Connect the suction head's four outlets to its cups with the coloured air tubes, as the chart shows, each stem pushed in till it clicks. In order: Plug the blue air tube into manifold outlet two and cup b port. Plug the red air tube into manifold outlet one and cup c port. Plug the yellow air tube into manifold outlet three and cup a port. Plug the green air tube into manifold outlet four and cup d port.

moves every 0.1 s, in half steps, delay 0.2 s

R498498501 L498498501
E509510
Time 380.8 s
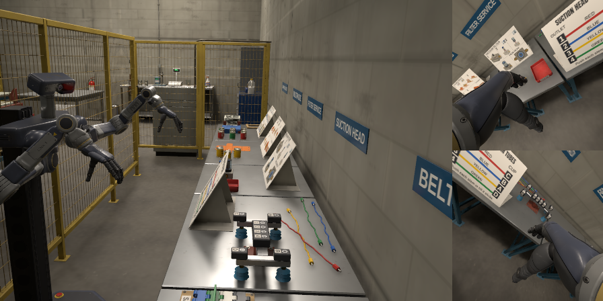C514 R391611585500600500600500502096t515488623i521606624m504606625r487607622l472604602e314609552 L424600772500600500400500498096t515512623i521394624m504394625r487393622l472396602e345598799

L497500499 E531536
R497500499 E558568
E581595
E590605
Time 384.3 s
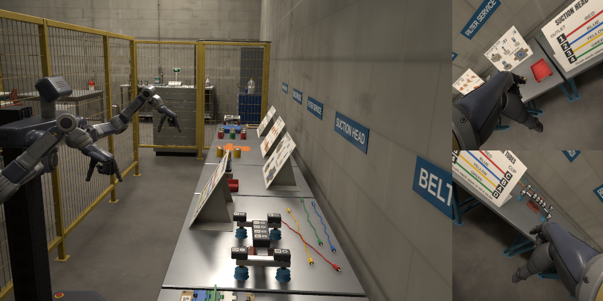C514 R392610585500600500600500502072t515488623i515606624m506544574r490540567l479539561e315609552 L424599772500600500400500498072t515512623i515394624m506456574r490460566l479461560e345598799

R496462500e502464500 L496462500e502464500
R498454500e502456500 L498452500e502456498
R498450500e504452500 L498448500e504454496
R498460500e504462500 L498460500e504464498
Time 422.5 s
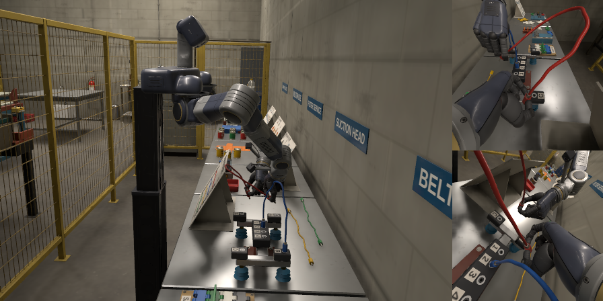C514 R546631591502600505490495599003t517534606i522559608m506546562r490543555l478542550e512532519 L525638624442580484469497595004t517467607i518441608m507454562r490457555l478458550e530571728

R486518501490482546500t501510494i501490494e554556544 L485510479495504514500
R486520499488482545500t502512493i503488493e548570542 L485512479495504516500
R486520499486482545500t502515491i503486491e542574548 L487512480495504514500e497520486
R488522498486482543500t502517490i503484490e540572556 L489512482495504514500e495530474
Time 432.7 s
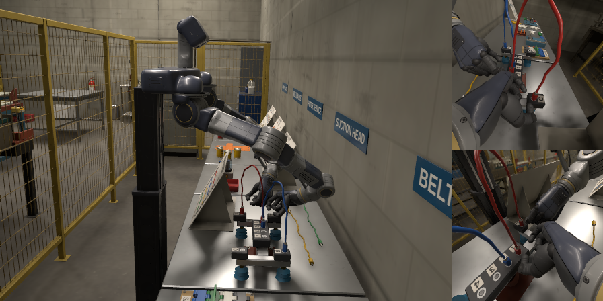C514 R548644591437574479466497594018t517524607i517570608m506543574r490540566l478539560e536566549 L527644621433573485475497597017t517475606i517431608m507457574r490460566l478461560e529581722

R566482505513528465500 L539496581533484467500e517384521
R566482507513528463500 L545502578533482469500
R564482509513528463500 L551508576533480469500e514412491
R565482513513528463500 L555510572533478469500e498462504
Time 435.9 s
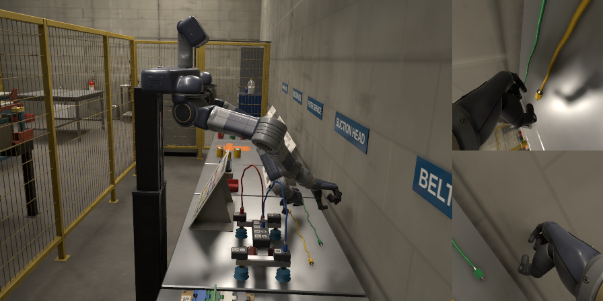C514 R607642599534592479592473530018t517524607i517570608m506543574r490540566l478539560e535557544 L581672686482563575402491484017t517475606i517431608m507457574r490460566l478461560e540581694

R462546439473538519500e503544524
R460546442471538517500
R458546444471538517500
R456550446471536517500
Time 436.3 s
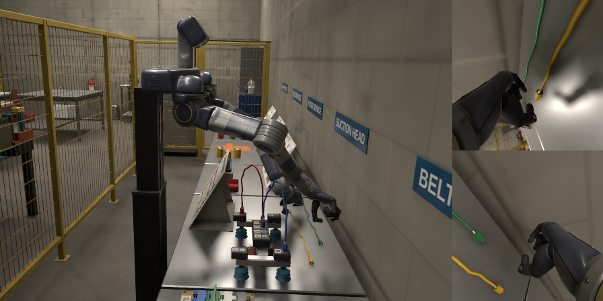C514 R599651583509589455600493506018t517524607i517570608m506543574r490540566l478539560e537561548 L581672686482563575402491484017t517475606i517431608m507457574r490460566l478461560e540581694

R456550448471536517500
R456550452471534517500
R458550460475528517500e496550558
R467544471480520513500
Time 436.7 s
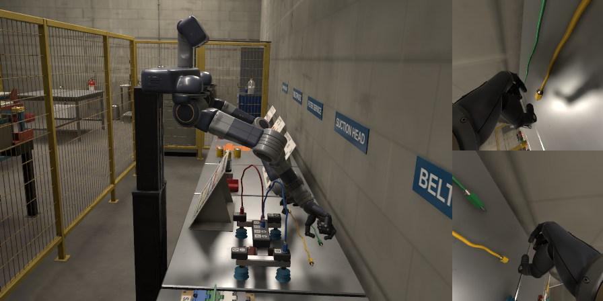C514 R589662570483576438597504478018t517524607i517570608m506543574r490540566l478539560e537571557 L581672686482563575402491484017t517475606i517431608m507457574r490460566l478461560e540581694

R479534483488514508500
R488518492494506504500
R496504498
R498500498500500500500
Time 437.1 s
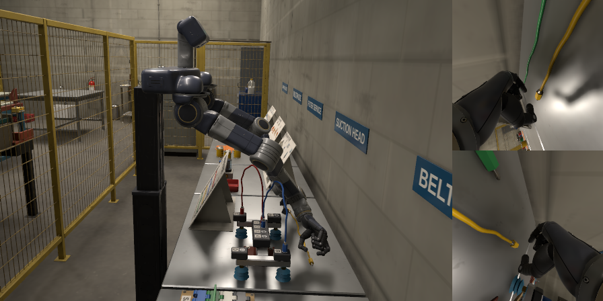C514 R581671563464563432591510461018t517524607i517570608m506543574r490540566l478539560e536581567 L581672686482563575402491484017t517475606i517431608m507457574r490460566l478461560e540581694

R498498500
R498500500
R498504500 L498504498
R498512502 L496512498
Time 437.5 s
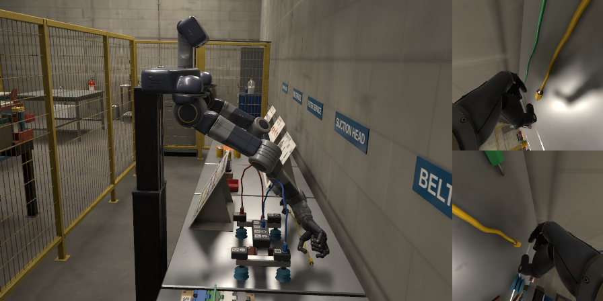C514 R581672563463563431591510460018t517524607i517570608m506543574r490540566l478539560e535581568 L581672686482563575402491484017t517475606i517431608m507457574r490460566l478461560e540581694

R498518502 L496518498500502500500
R498522502 L498520498
R498522500 L498522500
R498522500 L498522500
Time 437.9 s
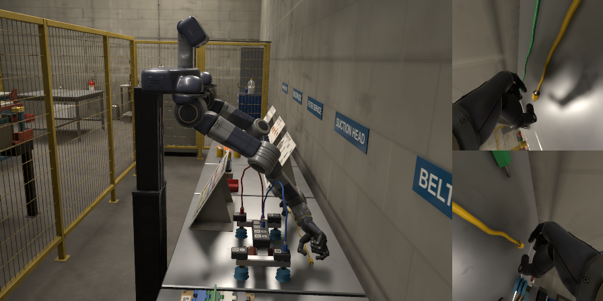C514 R581675563463563431591510460018t517524607i517570608m506543574r490540566l478539560e535583570 L581675686482563576402491484017t517475606i517431608m507457574r490460566l478461560e539583692

R498520500 L498518498
R498514500 L496514498
L498506500
R496508502 Li500499500
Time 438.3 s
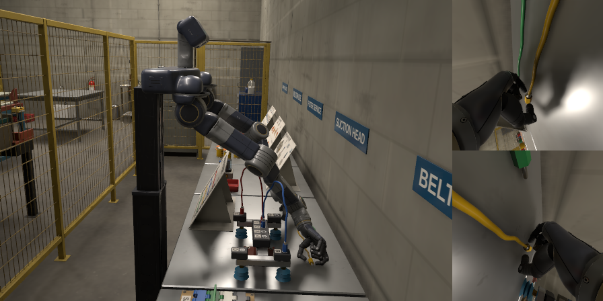C514 R581680563463562431591510460018t517524607i517569607m506543574r490540566l478539560e533587575 L581680685482563576402491484017t517475606i517431608m507457574r490460566l478461560e537586689

L498506500500500502500
hold
R496508502502498502500i500502502
Li500498502
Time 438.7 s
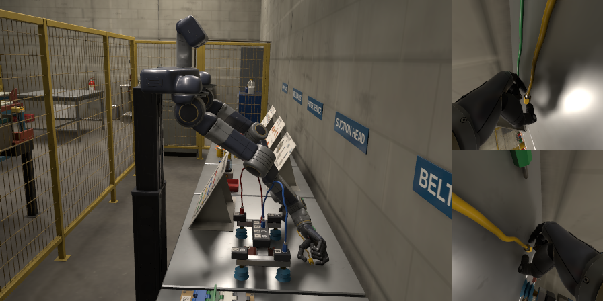C514 R581680563464562431591509460017t517524607i517568607m506543574r490540566l478539560e532588576 L581680686482563576402491484016t517475606i517431607m507457574r490460566l478461560e537587689

Ri500503502
Ri499503502
Rt500504500i500498502 Lt500496500i500503501
Rt500505500i500496501 Lt500495500i500504501
Rt500505500 Li500504501
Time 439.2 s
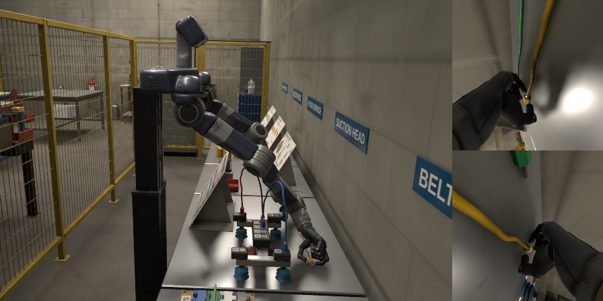C514 R581680563464563431591508460017t517524607i517568607m506543574r490540566l478539560e532588575 L581680686482563576402491484016t517475606i517431607m507457574r490460566l478461560e537587689

Ri500495501 Li501505501
Rt500502500 L492506498t501498500i501505500
R490508504t500502499i500495500 Li501505500
Rt500502500i501495500 Lt500498500i500505500
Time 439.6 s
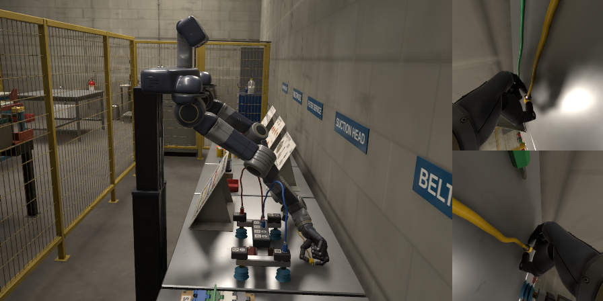C514 R582680562464563431591508460010t517529607i517565608m506543574r490540566l478539560e532588575 L582680686483563576402492484010t517470607i517435608m507457574r490460566l478461560e537587689

Rt500503500i501495500 Lt500497500i501505500
Rt500503500i500495500 Lt500497500i501505500
Rt501502498i501496498 Lt500500499i500501500
Rt501511494i502488494m500500497r500500497l501500498 Lt501493496i502508496m500500499r500500499l501500499
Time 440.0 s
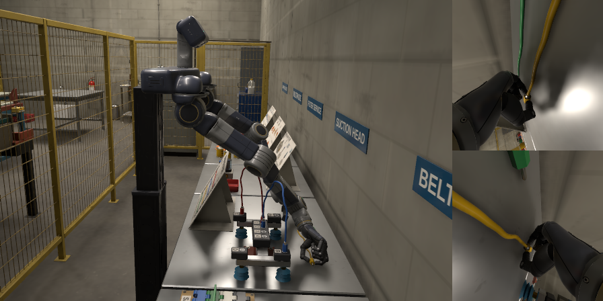C514 R582680563464563431591508460007t517532607i518563608m506543574r490540566l478539560e532588575 L582680686483563576402492484005t518468607i518438608m507457574r490460566l478461560e537587689

Rt502518489i504481488 Lt502484491i503515491m500500497r500500497l501500497
R492506502t502519489i504481488m500500497r500500497l501500497 L492504498t503479488i505520487
R492496504t502520489i504480488m500500497r500500497 L494494498m500500497r500500497l501500497
R492484504i504479488m500500497l500500498 L494482498t502479487i505521487m500500497r500500497
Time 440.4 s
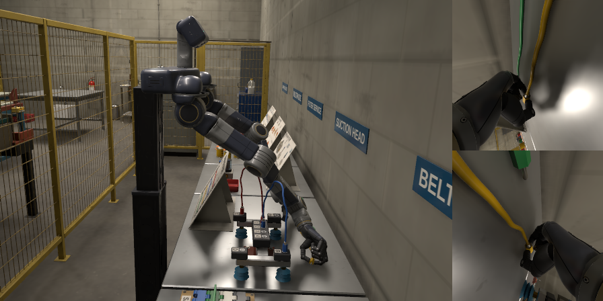C514 R582680563464563431591509460003t518534605i518561606m506543571r490540564l479539558e532588575 L581680685482563576402491484003t518466606i518440607m507457572r490460564l479461558e537587689

R496470502t502520488i504479487m500500497r500500497l500500498 L498468500t501480488i504519489m500500497l500500498
R496462500t501517490i503482489m500500497l500500498e515472481 L498462498t499484490i503515491m500500497r500500497l500500498e514474511
R496464502t500512492i502486491m500500497r499500497l500501498 L498464498t498488493i502511494m500500497l500500498
R498470502t500508495i502490494m500500497l500501498 L498470500t498491494i501510495m500500497r500499497l500499498
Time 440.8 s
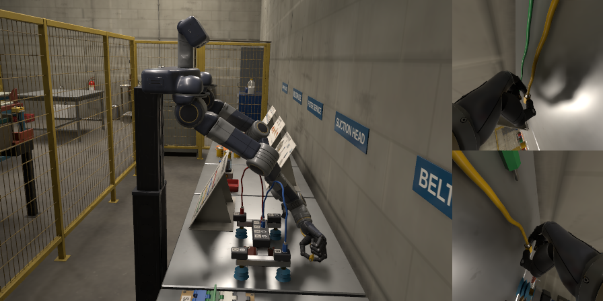C514 R581676564464563431592510461002t519535606i519560608m506543568r491540560l479539555e534585572 L581676685482563576402490485002t520466607i518441608m507457568r490460561l479461555e538585691

R498484500i502490494m500500497r500501497l500501498 L498484500m500500497l500499498
Rm500501498l500501498 Ll500499498
R498498500 Lm500499498r499499499
Rm500501499r499502499l500501499
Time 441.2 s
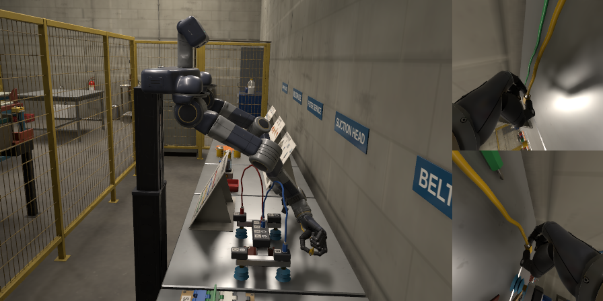C514 R581671564464563431591510461003t518534606i519560608m506544564r490541557l478541552e536581568 L581671685482563576402490485003t518467606i518441608m507457564r490459557l479460552e540580694

hold
Lm500499499r500499499l500499499
R498482500504496498500 L498488494494506500500
R498450500512490496500 L495470484484514501500
R498428494520486495500 L493456472472522503500
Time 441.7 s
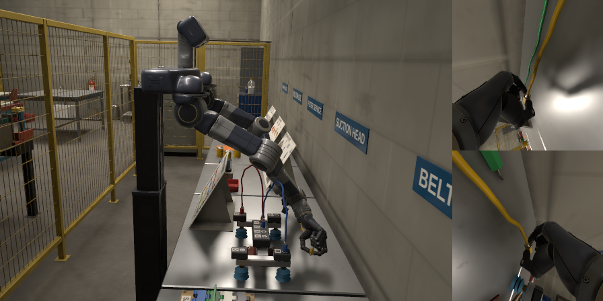C514 R581671564464563431592510461003t518534606i519560608m506545563r490543556l478542551e536581568 L581671684482563575402490485004t518466606i518441608m507455563r490458556l478459551e540581694

R498424488524482497500t500510495i501489493e494426408 L490454458466528507500e506448564
R499426484528480497500t501512494i502487492e485424411 L490458450464528511500t501488494i503512493r500499500e502450556
R499430482530480499500t501514492i503485490e471430411 L490462446462528513500t501486492i503514491e496460554
R501432478530480501500t501517491i504483489e459436414 L490464442460530514500t501486493e490466552
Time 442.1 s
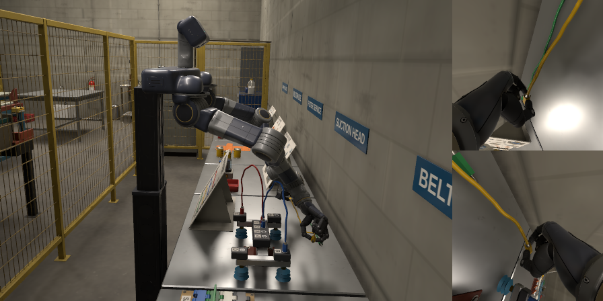C514 R582656563475574438596512475003t518534606i518560608m506545562r490543556l478542551e536568551 L580662676492578563401485506004t518466606i518441608m507455562r490458556l478458551e542571706

R501434476530482503500t501516491e449440418 L488466440463530515500t501489494i500511493r500499499e488472545
R499434474532482505500e441446424 L488466438463528517500t501488494e487480537
R495438474534482505500e433452431 L486468439463528517500t502486492i502514491e489482530
R493440474536484507500e430456439 L484470437465528519500t502483491i504516490e493482522
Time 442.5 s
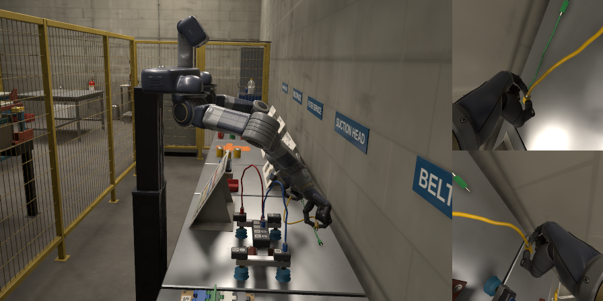C514 R583642558482587454598517492003t518534606i518560608m506545562r490543556l478542551e527552531 L578655662494592540408480533004t518466606i519441608m507455562r490457556l478458550e540563717

R489442476536484507500t502519488i504481487e430464449 L484470437465528521500t502481489i504518488e496486512
R483446479536484507500t502521487i505480486 L484472437465530521500t502479487i504519487e498492506
R477450483538486509500t502519488i504481487 L482474437467530521500t502478486i505520486e500500500
R469456487540486508500t502521487i504480486 L478474437467528523500t503477485i505522485
